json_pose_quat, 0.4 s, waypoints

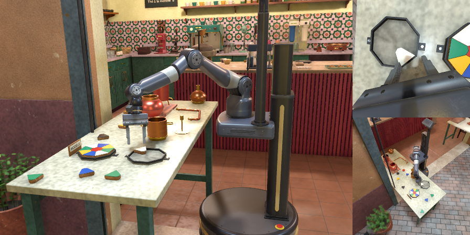R 457 556 852, -13 35 -93, 92 40 2, 57. Base. Camera -99 1847 1337, 27 -93 -26, -96 -27 -3
{"arm": {"position": [0.457, 0.556, 0.852], "rotation": [0.152, -0.537, -0.822, -0.113], "gripper": 0.057}, "base": [0.000, 0.000, 0.000]}

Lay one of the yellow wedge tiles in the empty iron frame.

{"arm": {"position": [0.532, 0.483, 0.872], "rotation": [0.068, -0.348, -0.921, -0.160]}}
